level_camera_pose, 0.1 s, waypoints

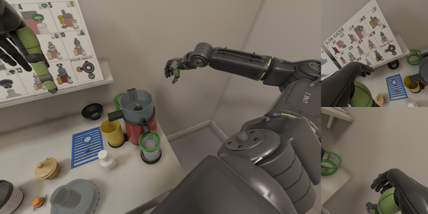R 52 370 560, -13 98 17, -54 -21 82, 32, tips 15 23 125, 21 70 125, 4 71 125, -13 70 122, -27 73 109. L -244 150 243, 0 100 0, 64 0 -77, 96, tips 15 12 123, 21 -106 124, 4 -106 125, -13 -107 122, -28 -104 102. Base. Head -40 46. Camera 605, 0 72 70, 100 0 0
R513593390487598517446479582032t500500500i500500500m500500500r500500500l500500500 L439538311500600500564500423096t500500500i500500500m500500500r500500500l500500500 B500500500 E500500

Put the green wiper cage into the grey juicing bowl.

R498600390484598512424480562032 B500499500 E502497
